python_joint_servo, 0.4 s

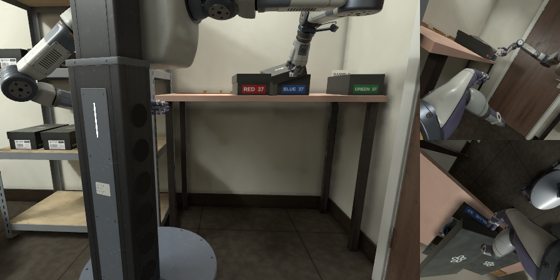R joints 69 81 -64 106 -87 62 -2, 573 -381 947, 83 44 -33, -33 -9 -94, 44, tips 15 17 124, 24 76 125, 6 76 125, -10 40 66, -21 39 59. L joints -37 38 -3 117 131 -56 -45, 238 123 764, -30 -93 -23, -87 36 -34, 96, tips 15 12 123, 21 -106 124, 4 -106 125, -13 -107 122, -28 -104 102. Torso joints 596. Base. Camera -587 -462 854, 90 37 -21, 38 -92 0
right.servo_j([1.198, 1.413, -1.109, 1.854, -1.511, 1.090, -0.032])
right.gripper.move(0.044)
right.move_thumb(0.015, 0.017, 0.124)
right.move_index(0.024, 0.076, 0.125)
right.move_middle(0.006, 0.076, 0.125)
right.move_ring(-0.010, 0.040, 0.066)
right.move_little(-0.021, 0.039, 0.059)
left.servo_j([-0.651, 0.661, -0.059, 2.034, 2.284, -0.981, -0.787])
left.gripper.move(0.096)
left.move_thumb(0.015, 0.012, 0.123)
left.move_index(0.021, -0.106, 0.124)
left.move_middle(0.004, -0.106, 0.125)
left.move_ring(-0.013, -0.107, 0.122)
left.move_little(-0.028, -0.104, 0.102)
torso.move(0.596)
base.move(0.000, 0.000, 0.000)

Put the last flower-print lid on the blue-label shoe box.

right.servo_j([1.109, 1.468, -1.173, 2.059, -1.998, 0.890, 0.282])
right.move_middle(0.006, 0.077, 0.125)
